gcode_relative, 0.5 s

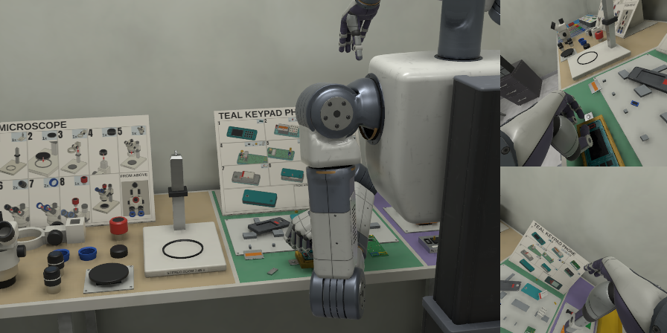R 543 29 1251, 0 0 -100, 100 0 0, 96, tips 15 -12 123, 21 106 124, 4 106 125, -13 107 122, -28 104 102. L 359 184 819, 27 0 -96, 5 -100 1, 5, tips 17 -33 107, 18 -61 108, 7 -44 73, -10 -40 66, -22 -40 59. Base. Camera -1024 553 1530, 93 -16 -33, -17 -99 -1

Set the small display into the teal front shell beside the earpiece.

T2 G91 G1 X0.8 Y2.9 Z11.7 A0.0 B1.2 C-6.8 S29.1
T2 M100 (thumb) -2.6 16.1 0.6
T2 M100 (index) -2.0 -17.1 0.1
T2 M100 (middle) 0.0 0.1 1.9
T2 M100 (little) 0.8 1.0 0.9
